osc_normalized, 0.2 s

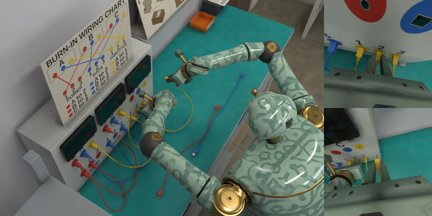R 682 -59 227, 65 16 -74, 25 -97 1, 14. L 722 87 85, 63 17 -76, 26 -97 0, 14. Base. Camera -67 706 1369, 45 -43 -78, -69 -72 0

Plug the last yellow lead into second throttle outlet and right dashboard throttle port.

[0.000, 0.000, 0.000, 0.000, 0.000, 0.000, 1.00, -0.052, -0.014, 0.004, 0.000, -0.004, 0.003, 1.00, 0.000, 0.000, 0.000]
